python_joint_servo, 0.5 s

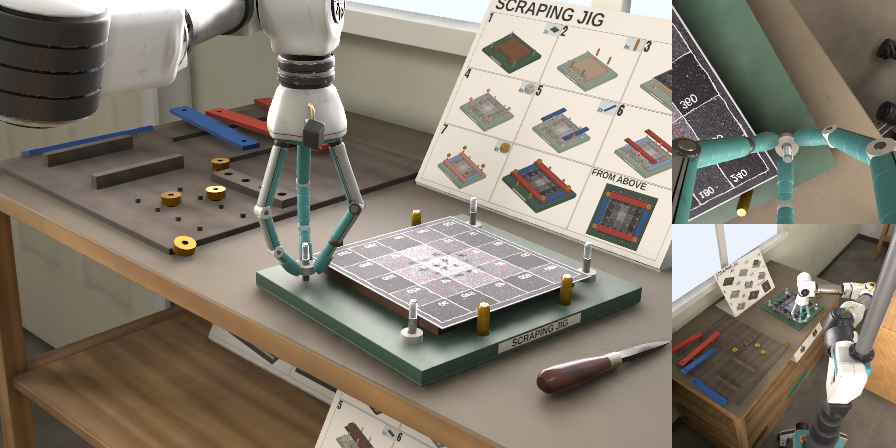R joints 104 133 -108 132 77 -89 -82, 153 -607 42, 0 0 -100, 13 99 0, 16, tips 0 -12 199, 15 8 199, -12 8 199. Torso joints 371. Base. Camera -891 -947 508, 90 26 -36, 28 -96 0
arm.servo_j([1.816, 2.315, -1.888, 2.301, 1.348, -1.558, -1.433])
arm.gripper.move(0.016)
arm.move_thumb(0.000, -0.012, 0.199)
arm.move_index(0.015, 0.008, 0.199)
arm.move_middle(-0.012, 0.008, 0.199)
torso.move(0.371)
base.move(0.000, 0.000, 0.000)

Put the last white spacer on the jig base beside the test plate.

arm.servo_j([1.815, 2.311, -1.800, 2.318, 1.410, -1.624, -1.420])
arm.gripper.move(0.023)
arm.move_thumb(0.000, -0.016, 0.199)
arm.move_index(0.018, 0.010, 0.200)
arm.move_middle(-0.014, 0.010, 0.199)
